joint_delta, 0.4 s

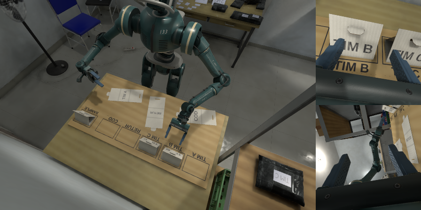R joints 3 50 -6 92 141 -69 0, 437 -252 217, 27 96 0, 0 0 -100, 70. L joints 14 54 -30 104 16 -38 46, 562 334 114, 85 -4 -52, -5 -100 0, 83. Torso joints 454. Base. Camera 896 394 1050, -47 -23 -85, -43 90 0

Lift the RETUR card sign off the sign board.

L424555487687509438503521 B500500500
